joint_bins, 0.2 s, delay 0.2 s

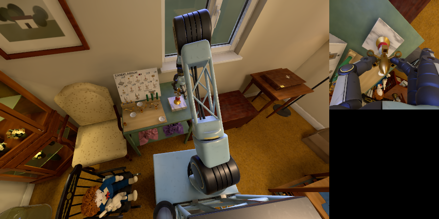R joints -9 44 -17 97 17 46 121, 743 -30 975, -7 1 -100, -74 -68 5, 37, tips 0 -34 175, 30 105 172, 0 27 177, -30 95 176. Torso joints 600. Base. Head -7 54. Camera 13 194 1741, 58 -7 -81, -13 -99 0

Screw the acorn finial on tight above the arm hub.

126 129 125 128 130 128 136 32 128 128 128 128 128 128 128 128 128 128 128 128 128 128 128 128 128 128
